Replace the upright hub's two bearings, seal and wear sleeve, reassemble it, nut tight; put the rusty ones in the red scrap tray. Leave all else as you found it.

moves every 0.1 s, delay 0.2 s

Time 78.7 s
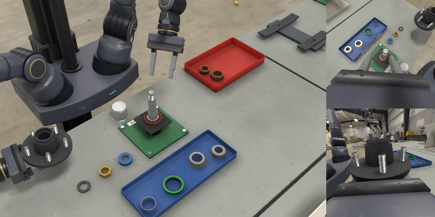C545 R412719427587501550550501413077e334664447 L496691478483576438403500525049e473620581

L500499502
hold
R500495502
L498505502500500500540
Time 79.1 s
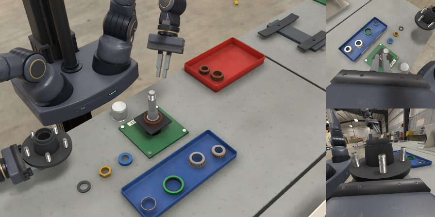C545 R412720427587501550550501413077e334664447 L495692478484577438403500525002e473620581

L496515503500501500540
L494522503500502500540
L494523502499503500540
L493524502499503500540
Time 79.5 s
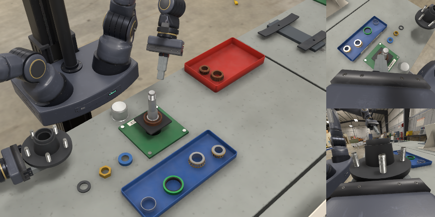C545 R412720427587501550550501413077e334664447 L494695478483577438403500526000e473620580

L493525501500502500540
L493526496500501500534
L493529489500501500500
L493531485
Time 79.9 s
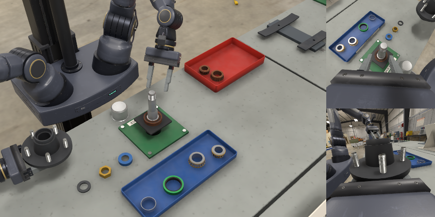C545 R412720427587501550550501413077e334664447 L491706478481577439404500530057e473620574

L494532483
L495528487
L497522493
L499517498
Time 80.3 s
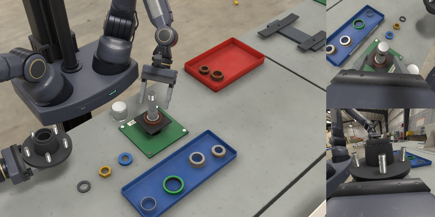C545 R412720427587501550550501413077e334664447 L488720471480577439405500531076e476622559

L500516500
L500512501
L500505502
hold
